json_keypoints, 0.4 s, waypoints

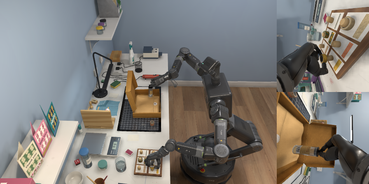R 553 -170 207, 73 -34 -60, 53 83 17, 0, tips 16 40 124, 17 52 126, 6 45 64, -10 43 57, -22 42 52. L 535 548 53, 15 53 -84, -96 27 0, 16, tips 16 -24 106, 17 -68 108, 7 -44 67, -10 -42 59, -21 -41 53. Base. Camera 494 1442 1436, 8 -78 -63, -100 -7 -5
{"right": {"points": [465.9, -129.1, 278.6, 548.1, -177.9, 205.3, 558.6, -161.2, 208.7], "thumb": [15.6, 40.3, 124.2], "index": [17.1, 51.7, 125.8], "middle": [6.4, 44.9, 63.9], "ring": [-10.4, 42.7, 57.4], "little": [-22.1, 41.7, 52.1]}, "left": {"points": [517.2, 484.5, 153.0, 517.5, 552.5, 52.5, 552.3, 542.7, 52.5], "thumb": [16.5, -24.5, 106.4], "index": [17.1, -67.6, 108.0], "middle": [6.5, -43.8, 66.6], "ring": [-9.6, -42.1, 59.2], "little": [-21.3, -40.6, 53.3]}, "base": [0.0, 0.0, 0.000]}

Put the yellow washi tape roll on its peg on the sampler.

{"right": {"points": [465.9, -129.2, 278.7, 548.0, -177.9, 205.3, 558.5, -161.2, 208.8], "thumb": [16.7, 47.5, 121.9], "index": [17.2, 45.9, 123.8], "middle": [6.4, 44.9, 64.0], "ring": [-10.5, 42.7, 57.3], "little": [-21.7, 41.7, 52.1]}, "left": {"points": [516.0, 484.5, 127.1, 517.7, 552.1, 26.5, 549.7, 543.1, 26.5], "thumb": [16.1, -25.7, 105.6], "index": [17.3, -63.4, 106.7], "middle": [6.5, -43.7, 66.7], "ring": [-9.7, -42.2, 59.3], "little": [-21.0, -41.0, 52.5]}, "base": [0.0, -0.2, 0.000]}
